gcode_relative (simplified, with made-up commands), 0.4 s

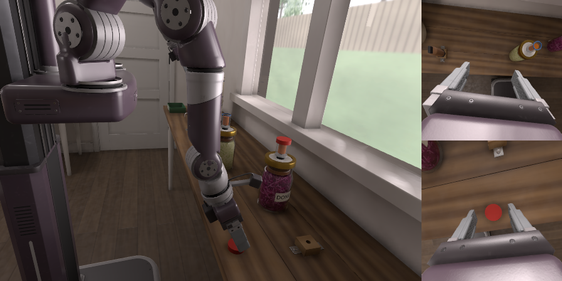R 364 -349 796, 43 -2 -90, -6 -100 -1, 70. L 386 273 1101, 46 -8 -89, -17 -98 0, 94. Base. Camera 123 -784 1219, 31 88 -35, 95 -31 7

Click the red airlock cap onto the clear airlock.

T1 G91 G1 X5.2 Y-0.4 Z-23.3
T2 G91 G1 X-0.2 Y0.3 Z0.0
